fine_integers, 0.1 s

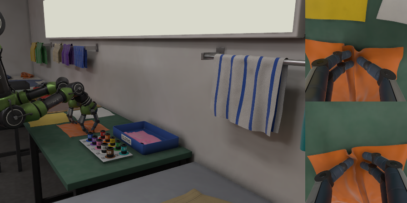R 525 -85 18, 0 1 -100, -100 1 0, 14, tips 0 -14 146, 12 21 147, -12 15 147. L 517 104 17, 0 0 -100, 100 1 0, 7, tips 0 10 145, 12 -18 147, -12 -11 146. Base. Camera 18 -1484 487, 53 82 -21, 84 -54 0
52492,-8481,1792,-22054,22286,26,1444,0,-1361,14604,1152,2087,14662,-1151,1498,14743,51676,10388,1733,-22041,-22305,-18,743,0,990,14515,1152,-1816,14668,-1151,-1109,14649,0,0,0

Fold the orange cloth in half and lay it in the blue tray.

52432,-8478,1532,-22046,22371,44,511,0,-702,14508,1152,1996,14652,-1151,1062,14652,51760,10386,1608,-22074,-22318,-25,103,0,596,14521,1151,-1644,14633,-1151,-618,14657,8,9,3
